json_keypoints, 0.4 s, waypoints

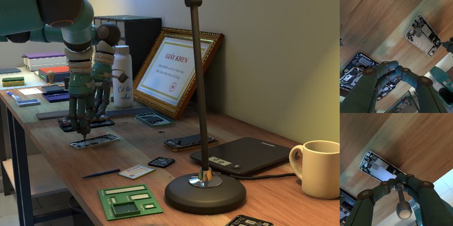R 495 -84 56, 1 0 -100, -66 -75 -1, 3, tips 0 -9 145, 12 9 146, -12 13 145. L 562 49 56, -29 -12 -95, -70 -65 29, 0, tips 0 6 145, 12 -4 146, -12 -3 146. Base. Camera 172 -1256 391, 43 87 -25, 90 -45 -2
{"right": {"points": [494.1, -84.5, 176.2, 502.8, -75.9, 56.2, 487.5, -93.1, 56.1], "thumb": [0.0, -9.4, 145.0], "index": [11.5, 8.7, 145.8], "middle": [-11.5, 12.7, 145.4]}, "left": {"points": [596.6, 62.5, 170.4, 555.3, 42.0, 59.2, 569.3, 55.1, 53.4], "thumb": [0.0, 5.7, 145.1], "index": [11.5, -3.9, 146.2], "middle": [-11.5, -3.2, 146.3]}, "base": [0.0, 0.0, 0.000]}

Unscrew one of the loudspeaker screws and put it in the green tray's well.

{"right": {"points": [494.4, -84.2, 184.2, 501.8, -77.0, 64.2, 488.5, -91.9, 64.1], "thumb": [0.0, 5.0, 137.5], "index": [11.5, 4.2, 143.8], "middle": [-11.5, -4.8, 137.4]}, "left": {"points": [597.0, 63.0, 170.4, 555.9, 41.7, 59.3, 569.8, 54.7, 53.4], "thumb": [0.0, 3.9, 144.4], "index": [11.5, -2.4, 145.4], "middle": [-11.5, -1.6, 145.9]}, "base": [0.5, 0.0, 0.000]}
